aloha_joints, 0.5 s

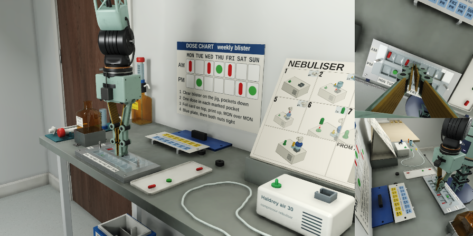R joints -34 51 114 1 15 19, 612 388 43, 0 1 -100, 24 -97 0, 4. Torso joints 219. Camera 49 -508 408, 65 72 -24, 74 -67 0
[-0.586, 0.885, 1.993, 0.009, 0.256, 0.334, 0.02, 0.219]

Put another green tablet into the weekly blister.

[-0.587, 0.890, 1.970, 0.003, 0.274, 0.582, 0.11, 0.219]
